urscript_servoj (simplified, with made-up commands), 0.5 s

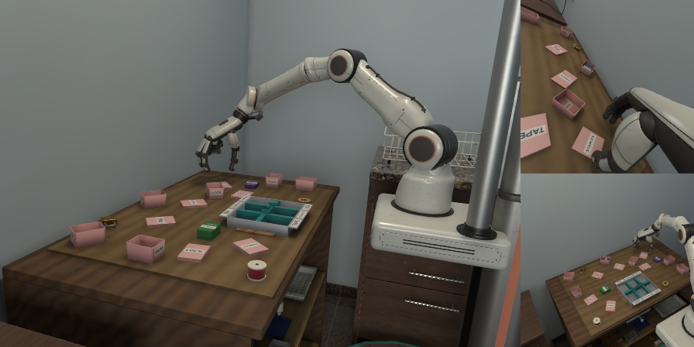R joints 24 48 66 25 63 -100, 779 -182 91, 2 0 -100, 80 60 1, 74, tips 21 19 176, 34 114 178, 9 114 178, -14 57 94, -30 56 84. Torso joints 502. Base. Camera 154 1229 459, 30 -92 -25, -95 -32 4
servoj([0.4226, 0.8335, 1.1530, 0.4282, 1.0923, -1.7499])
rq_move(117)
set_thumb([0.021, 0.019, 0.176])
set_index([0.034, 0.114, 0.178])
set_middle([0.009, 0.114, 0.178])
set_ring([-0.014, 0.057, 0.094])
set_little([-0.030, 0.056, 0.084])
set_torso([0.502])
set_base([0.000, 0.000, 0.0000])

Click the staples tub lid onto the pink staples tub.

servoj([0.4382, 0.8604, 1.1128, 0.4037, 1.1519, -1.7922])
rq_move(118)
set_base([0.000, 0.000, -0.0001])
